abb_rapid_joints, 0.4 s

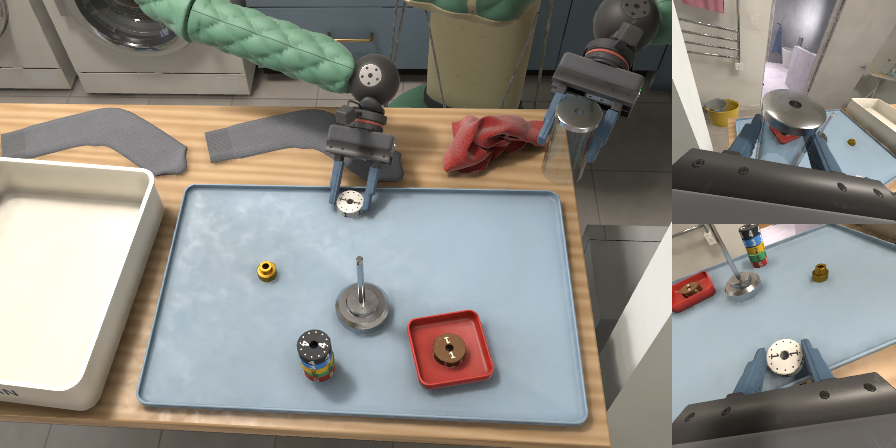R joints 88 31 -98 122 -153 79 91, 757 33 22, 81 13 -57, 16 -99 0, 47. L joints 127 77 -119 136 29 -53 -101, 714 349 259, 96 -9 -26, -9 -100 0, 57. Torso joints 505. Camera 1428 386 1023, -50 -29 -82, -42 90 -6
T_ROB_R: MoveAbsJ [87.6,31.3,-98.0,121.5,-152.6,79.3,90.8], vmax, fine, tool0;
T_ROB_R: g_MoveTo 47.4;
T_ROB_L: MoveAbsJ [127.2,77.0,-118.6,136.1,29.2,-53.4,-101.0], vmax, fine, tool0;
T_ROB_L: g_MoveTo 57.0;
Set_torso [504.7];

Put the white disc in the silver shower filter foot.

T_ROB_R: MoveAbsJ [88.4,31.7,-97.1,121.6,-151.1,78.6,89.3], vmax, fine, tool0;
T_ROB_R: g_MoveTo 37.0;
T_ROB_L: g_MoveTo 47.2;
